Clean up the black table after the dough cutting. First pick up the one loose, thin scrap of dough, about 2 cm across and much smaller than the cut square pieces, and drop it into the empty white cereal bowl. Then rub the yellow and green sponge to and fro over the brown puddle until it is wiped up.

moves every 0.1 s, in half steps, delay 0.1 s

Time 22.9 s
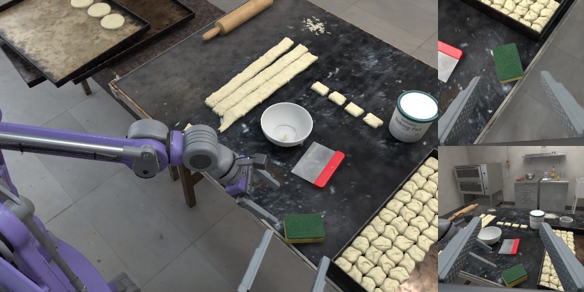C554 R526647311541507591590515458080e413632309 L526705360563577492487500401080e386631362

hold
hold
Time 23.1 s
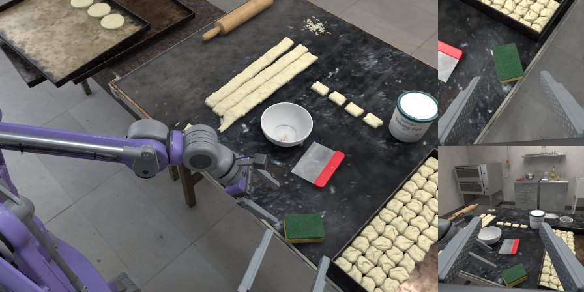C554 R526647311541507591590515458080e413632309 L526705360563577492487500401080e386631362

done
